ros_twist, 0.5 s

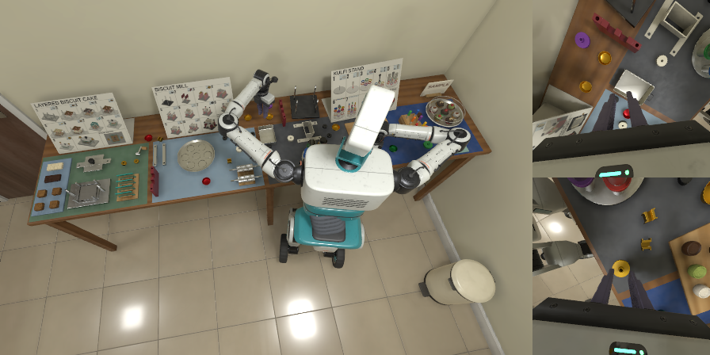R 331 -188 859, 0 0 -100, 95 -30 0, 34. L 498 381 963, 0 0 -100, -59 -81 0, 26. Base. Camera -494 247 2175, 45 6 -89, 10 -100 -2

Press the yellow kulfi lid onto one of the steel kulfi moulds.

right_twist: {linear: {x: -0.001, y: 0.003, z: -0.062}, angular: {x: 0.00, y: 0.00, z: 0.00}}
right_gripper: {position: 0.034}
left_twist: {linear: {x: 0.000, y: 0.000, z: 0.000}, angular: {x: 0.00, y: 0.00, z: 0.00}}
left_gripper: {position: 0.026}
cmd_vel: {linear: {x: 0.000, y: 0.000}, angular: {z: 0.000}}
